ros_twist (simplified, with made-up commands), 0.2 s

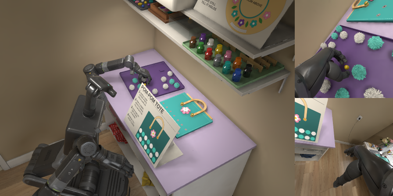R 319 -345 1044, 0 0 -100, 100 0 0, 96, tips 15 -12 123, 21 106 124, 4 106 125, -13 107 122, -28 104 102. L 371 533 826, 0 0 -100, -99 -12 0, 28, tips 15 -26 124, 23 -68 125, 6 -69 125, -10 -40 66, -21 -39 59. Base. Camera 514 -955 2060, -6 73 -68, 100 6 -3

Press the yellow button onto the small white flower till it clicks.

right_twist: {linear: {x: 0.000, y: 0.000, z: 0.000}, angular: {x: 0.00, y: 0.00, z: 0.00}}
right_gripper: {position: 0.096}
right_thumb: {thumb_x: 0.000, thumb_y: 0.000, thumb_z: 0.000}
right_index: {index_x: 0.000, index_y: 0.000, index_z: 0.000}
right_middle: {middle_x: 0.000, middle_y: 0.000, middle_z: 0.000}
right_ring: {ring_x: 0.000, ring_y: 0.000, ring_z: 0.000}
right_little: {little_x: 0.000, little_y: 0.000, little_z: 0.000}
left_twist: {linear: {x: 0.001, y: 0.001, z: -0.022}, angular: {x: 0.00, y: 0.00, z: 0.00}}
left_gripper: {position: 0.028}
left_thumb: {thumb_x: 0.000, thumb_y: 0.000, thumb_z: 0.000}
left_index: {index_x: 0.000, index_y: 0.000, index_z: 0.000}
left_middle: {middle_x: 0.000, middle_y: 0.000, middle_z: 0.000}
left_ring: {ring_x: 0.000, ring_y: 0.000, ring_z: 0.000}
left_little: {little_x: 0.000, little_y: 0.000, little_z: 0.000}
cmd_vel: {linear: {x: 0.000, y: 0.000}, angular: {z: 0.00}}
